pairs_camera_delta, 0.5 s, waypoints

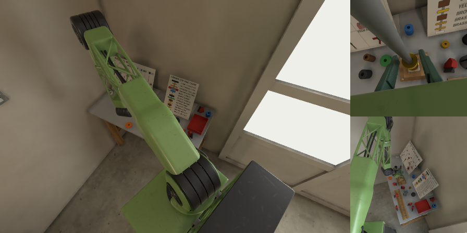R -234 -76 1229, 30 -14 94, 92 32 -24, 49. Base. Camera 1066, 0 -60 -80

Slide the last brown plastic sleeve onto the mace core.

position x=-43 y=+0 z=-22 rotation rx=+0.4 ry=-0.1 rz=-0.1 | base forward=+0 left=+0 turn_left=+0.0
